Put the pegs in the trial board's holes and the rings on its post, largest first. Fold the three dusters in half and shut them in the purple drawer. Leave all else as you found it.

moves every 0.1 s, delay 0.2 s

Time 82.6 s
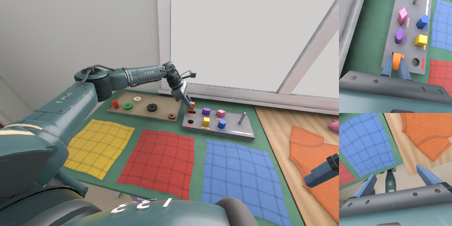C541 R591573265500600499591500458110e633530204 L532601373555582487476500403017e447545329 E524541

hold
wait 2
L500500500
L500502500
L500504500
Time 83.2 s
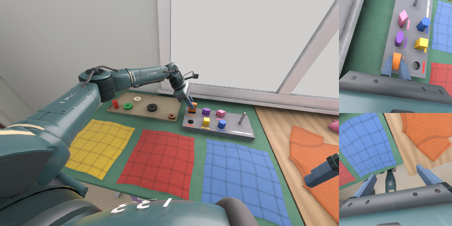C541 R591573265500600499591500458110e633530204 L534602373555582487477500403017e449546329 E524541

L500505500
L500505500
L500505500
L500505500
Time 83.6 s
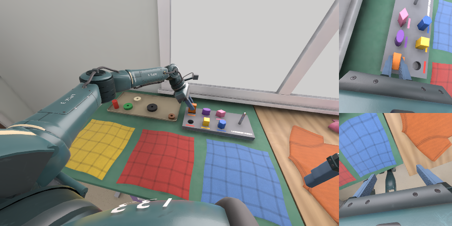C541 R591573265500600499591500458110e633530204 L534603373555582487477500403017e449546329 E524541

L500506500
L500508501
L500501501
hold
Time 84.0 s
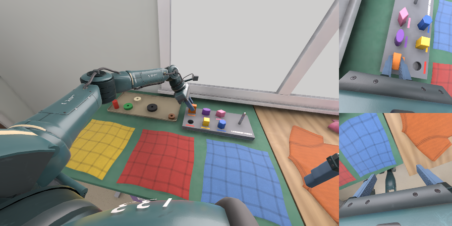C541 R591573265500600500591500458110e633530204 L535604373555582487477500403017e450547330 E524541

hold
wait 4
L499500501
L499501501
L499503501
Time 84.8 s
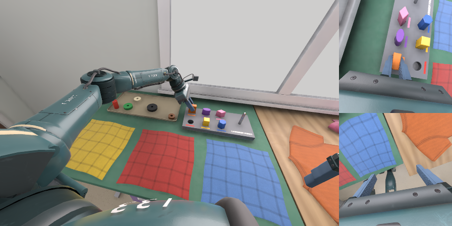C541 R591573265500600499591500458110e633530204 L534604373555582487477500403017e450547329 E524541

L499505501
L499506501
L499506501
L499505501
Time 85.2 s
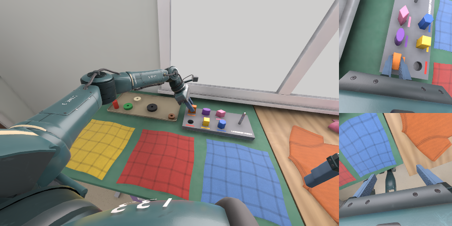C541 R591573265500600499591500458110e633530204 L534606373555582487477500403017e449548329 E524541

L499505501
L499505501
L499505501
L499505501
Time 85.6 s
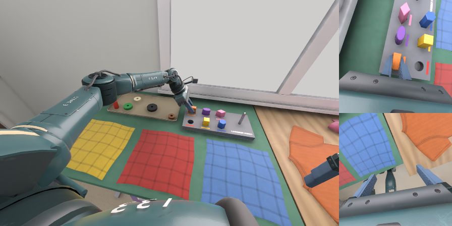C541 R591573265500600499591500458110e633530204 L534608373556582487477500403017e450549329 E524541

L499506501
L499507501
hold
L500501501
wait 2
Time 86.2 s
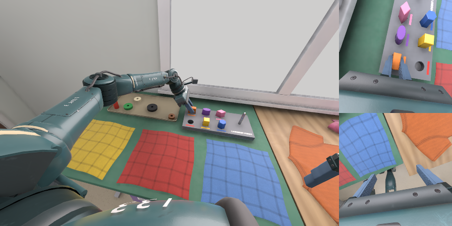C541 R591573265500600500591500458110e633530204 L535608373556582487477500403017e450549329 E524541

hold
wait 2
L499501501501500500515
hold
hold
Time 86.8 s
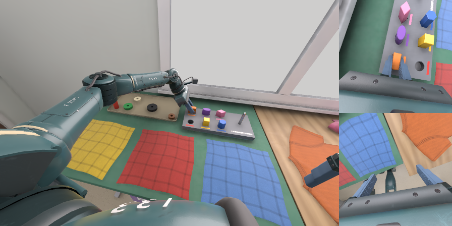C541 R591573265500600499591500458110e633530204 L534608373555582487477500403017e450549329 E524541

hold
hold
hold
hold
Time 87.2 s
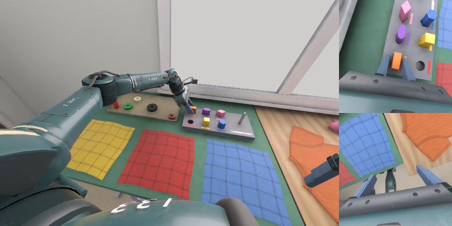C541 R591573265500600499591500458110e633530204 L534608373555582487477501403032e450549329 E524541

hold
L500498500
L500495500
L499488500
L497482500500499500500
L492477502500497500500
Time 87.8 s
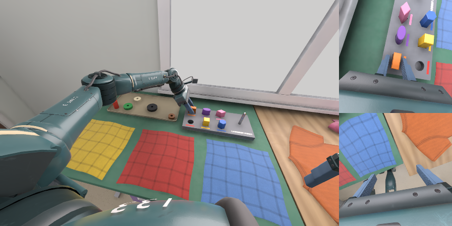C541 R591573265500600499591500458110e633530204 L534607373555582487477501403032e449549329 E524541

L484477503500495500503
L474482504500491500500
L465490506499487501500
L458497507499485501500
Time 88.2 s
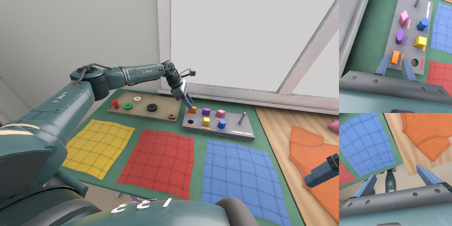C541 R591573265500600499591500458110e633530204 L530598374556582490482501402035e444544329 E524541

L454500508499484501500
L452501508499483501500
L452501508499483501504
L452502507500484501500e464493484
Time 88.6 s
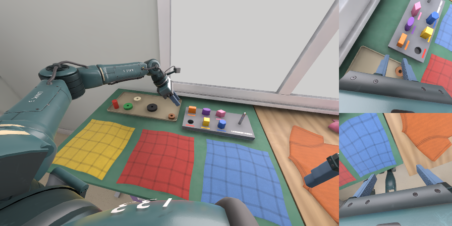C541 R591573265500600499591500458110e633530204 L512596377556583502504500400035e428541326 E524541

L452502508500484501500
L452502508499483501500
L452502508499483501503
L451502508499483502500
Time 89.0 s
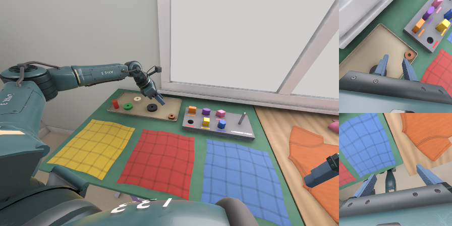C541 R591573265500600499591500458110e633530204 L492597381553584515528500404039e413539319 E524541

L452501508500483501500
L451501507500483501500
L451501507499483501503
L451502507499483501500
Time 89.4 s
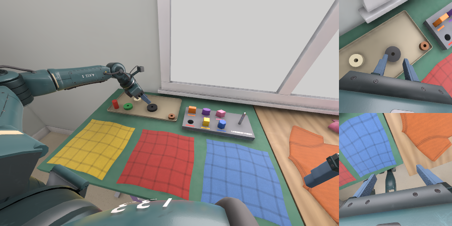C541 R591573265500600499591500458110e633530204 L472598384546585527551499414042e401539312 E524541

L452502508500484501500
L451502507500484502500
L451501507499483502503
L453501507499483501500
